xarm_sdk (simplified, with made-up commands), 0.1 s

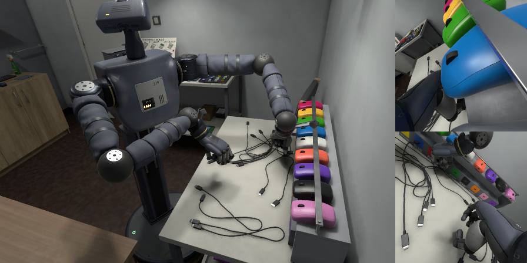R 399 90 82, 0 0 -100, 87 49 0, 12, tips 17 27 106, 18 66 108, 6 43 74, -10 40 66, -21 39 59. L 506 372 31, 13 -3 -99, 68 -73 11, 0, tips 15 -38 107, 19 -52 108, 7 -44 69, -10 -41 61, -21 -40 55. Base. Camera 947 -409 672, -69 51 -51, 63 77 -8
right.set_servo_cartesian([398.7, 89.5, 82.4, -179.9, -0.2, 119.3])
right.set_gripper_position(110)
right.move_thumb(17.1, 27.4, 106.2)
right.move_index(17.7, 66.3, 108.2)
right.move_middle(6.0, 43.4, 74.3)
right.move_ring(-10.1, 40.3, 66.2)
right.move_little(-21.0, 38.8, 59.3)
left.set_servo_cartesian([505.7, 372.4, 31.3, 173.8, -4.4, 43.5])
left.set_gripper_position(0)
left.move_thumb(14.7, -38.3, 106.7)
left.move_index(19.0, -51.6, 108.4)
left.move_middle(6.6, -43.7, 68.6)
left.move_ring(-9.9, -41.4, 61.2)
left.move_little(-21.3, -40.1, 55.2)
base.move(0.0, 0.0, 0.0)

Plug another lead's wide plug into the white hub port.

right.set_servo_cartesian([399.3, 90.1, 82.0, -179.8, -0.2, 119.3])
right.set_gripper_position(107)
right.move_index(17.6, 66.3, 108.2)
right.move_middle(6.0, 43.4, 74.5)
right.move_ring(-10.2, 40.4, 66.8)
right.move_little(-20.7, 38.8, 59.4)
left.set_servo_cartesian([508.4, 373.5, 33.1, 173.7, -4.5, 43.2])
left.set_gripper_position(1)
left.move_thumb(18.9, -47.7, 101.8)
left.move_index(21.0, -43.0, 102.8)
left.move_middle(6.5, -43.7, 68.1)
left.move_ring(-10.0, -41.3, 60.9)
left.move_little(-21.0, -40.2, 55.4)
base.move(-0.1, 0.0, 0.0)
